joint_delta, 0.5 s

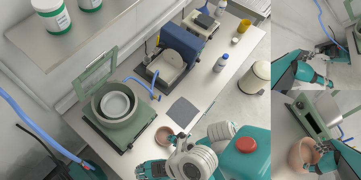R joints -41 13 -12 101 -61 -49 102, 132 -222 90, 15 -15 -98, 69 -69 21, 39, tips 10 6 82, 14 55 83, 3 56 83, -8 56 80, -18 58 72. L joints 133 -1 -64 61 81 -115 61, 299 -36 662, 0 0 -100, -100 0 0, 63, tips 10 8 81, 14 -69 82, 3 -70 83, -8 -70 80, -19 -69 68. Torso joints 612. Camera 347 14 1209, -3 -46 -89, -100 5 0

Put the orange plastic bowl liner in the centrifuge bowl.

R521495499454491519522490t500506500i500496500m500495500r500495500l500493500
